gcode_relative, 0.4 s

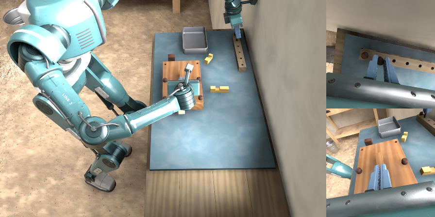R 453 25 891, -30 82 -48, 94 34 0, 3. L 593 386 875, 24 8 -97, 33 -94 1, 15. Base. Camera 714 -782 1756, -25 58 -77, 94 34 -5

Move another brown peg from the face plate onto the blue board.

T1 G91 G1 X0.0 Y0.0 Z0.0 A0.0 B0.0 C0.0 S6.5
T2 G91 G1 X0.2 Y-0.4 Z-17.2 A0.0 B0.0 C0.0 S7.2
